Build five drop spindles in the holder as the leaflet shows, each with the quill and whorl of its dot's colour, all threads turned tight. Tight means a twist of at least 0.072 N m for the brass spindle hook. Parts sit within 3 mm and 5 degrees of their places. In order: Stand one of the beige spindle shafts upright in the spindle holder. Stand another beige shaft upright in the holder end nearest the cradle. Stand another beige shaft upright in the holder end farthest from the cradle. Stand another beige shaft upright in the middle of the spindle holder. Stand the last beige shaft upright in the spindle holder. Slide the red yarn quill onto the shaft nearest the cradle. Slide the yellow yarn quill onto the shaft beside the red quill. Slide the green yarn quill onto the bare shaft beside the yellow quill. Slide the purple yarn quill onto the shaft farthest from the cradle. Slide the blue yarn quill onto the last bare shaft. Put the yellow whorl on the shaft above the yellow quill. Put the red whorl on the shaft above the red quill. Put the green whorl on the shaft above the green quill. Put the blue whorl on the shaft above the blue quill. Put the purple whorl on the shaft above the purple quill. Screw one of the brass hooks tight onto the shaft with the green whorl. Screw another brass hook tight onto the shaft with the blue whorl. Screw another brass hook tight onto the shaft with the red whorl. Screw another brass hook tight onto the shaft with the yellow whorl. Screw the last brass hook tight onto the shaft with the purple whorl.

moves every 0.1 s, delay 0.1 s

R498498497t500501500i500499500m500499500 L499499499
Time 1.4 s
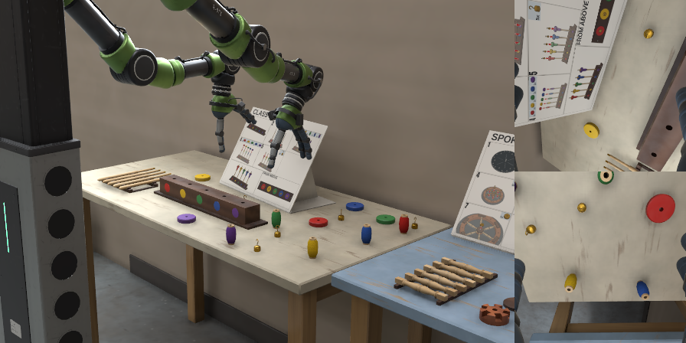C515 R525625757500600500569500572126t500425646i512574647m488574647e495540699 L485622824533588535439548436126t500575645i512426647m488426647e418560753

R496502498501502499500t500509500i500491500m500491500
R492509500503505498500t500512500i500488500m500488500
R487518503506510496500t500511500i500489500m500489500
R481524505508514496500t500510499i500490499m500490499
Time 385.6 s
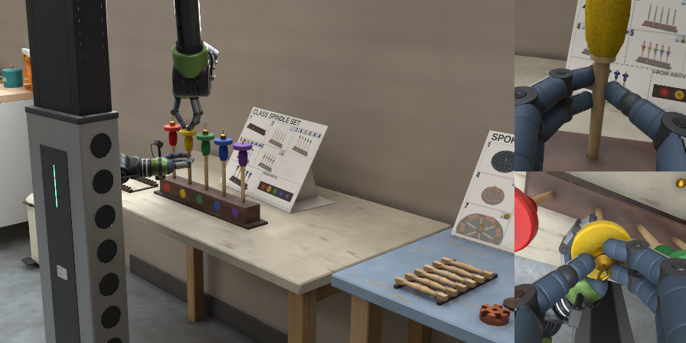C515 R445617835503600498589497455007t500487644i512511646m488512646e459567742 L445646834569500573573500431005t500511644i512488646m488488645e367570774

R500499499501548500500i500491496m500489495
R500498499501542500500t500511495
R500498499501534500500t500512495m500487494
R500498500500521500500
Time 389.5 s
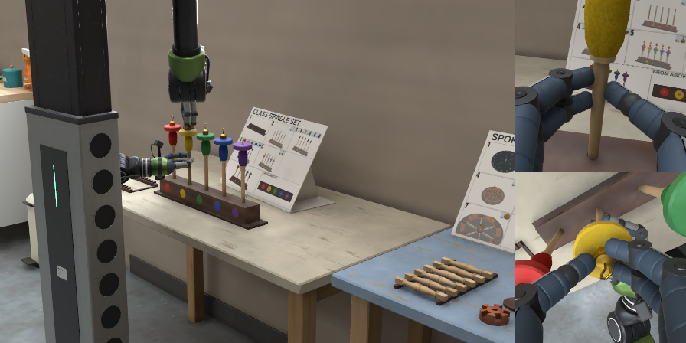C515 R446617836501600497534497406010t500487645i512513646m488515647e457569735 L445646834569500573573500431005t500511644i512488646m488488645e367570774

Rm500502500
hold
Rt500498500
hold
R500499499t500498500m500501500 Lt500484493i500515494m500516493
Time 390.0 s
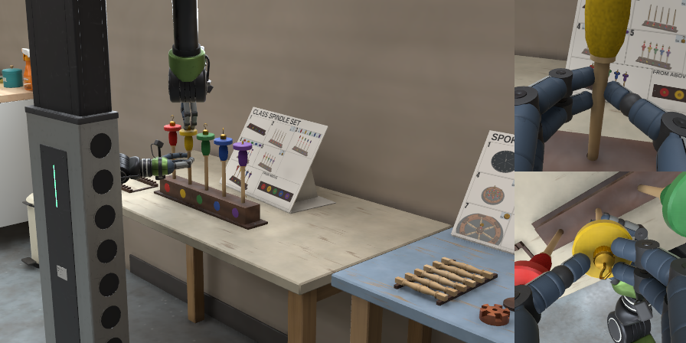C515 R446617836501600497534497406018t500482645i512518646m488517646e457569735 L445646834569500573573500431005t500511644i512488646m488488645e367570774

Rt500499500 Lt500494498i500505498m500506498
Rt500499500 Lt500501500i500499500m500499500
R500499499t500500501 Lt500502500i500498500m500498500
Lt500503500i500497500m500497500
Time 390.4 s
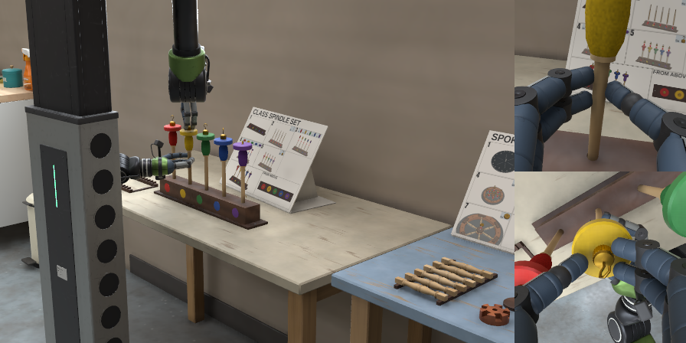C515 R446617836501600497534497406020t500481645i512518646m488518646e457569735 L445646834569500573573500431009t500513645i512487646m488487646e367570774

Lt500504500i500496500m500496500
R500499499 Lt500509500i500493500m500492500
Lm500494500
hold
Lm500498501
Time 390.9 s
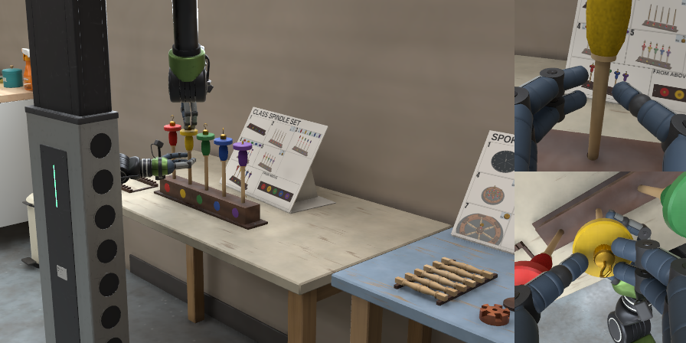C515 R446617836501600497534497406020t500481646i512518646m488518646e457569735 L445646834569500573573500431023t500520645i512481646m488480646e367570774

Rt500504500i500497500m500496500 Lt500501501
Rt500504499i500498500m500498500
Rt500512495i500492497m500491497 Li500499500
Rt500503499i500499500m500498500
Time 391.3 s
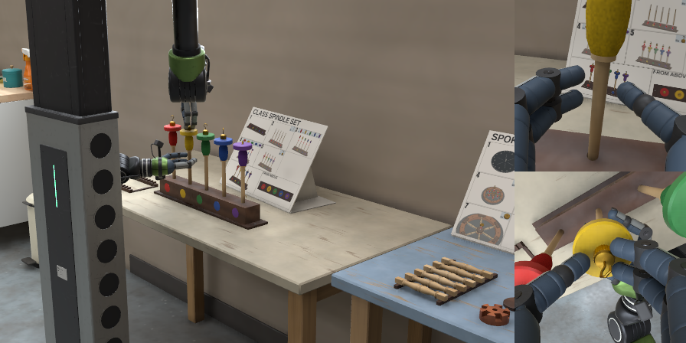C515 R446617836501600497534497406015t500484646i512516646m488516646e457569735 L445646834569500573573500431027t500523646i512479646m488478647e367570774

Rt500509497i500494498m500493498
Rt500511496i500491498m500491497
R500500499i500491497
Rt500508497
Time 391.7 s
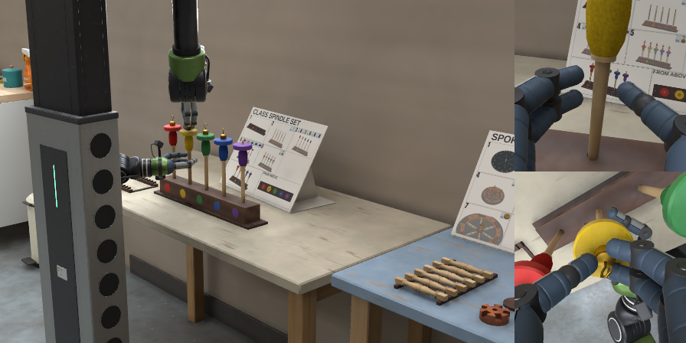C515 R446616836501600497534497406006t500490643i512513645m488512645e457569735 L445646834569500573573500431028t500523646i512478646m488478647e367570774

Rt500504499i500496499m500496499
Rt500500501i500499500m500499500
Rt500501500
Rt500501500m500499500
Rt500500499i500499500m500501500
Rt500499500i500500499
Ri500501500
Ri500499500
R500500499i500500501
Rt500499500i500502500m500502500
Rt500497500i500504500m500503500
Rt500496500i500505500m500505500
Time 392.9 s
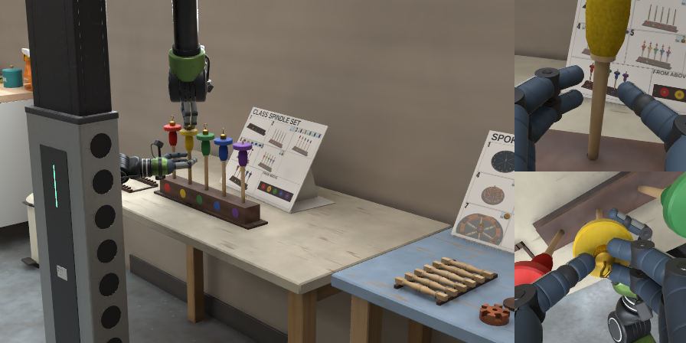C515 R446616836501600497534497406010t500487645i512515646m488513646e457569735 L445646834569500573573500431028t500523646i512478646m488478647e367570774

Rt500493501i500506501m500506501
Ri500503501
hold
Rt500498500
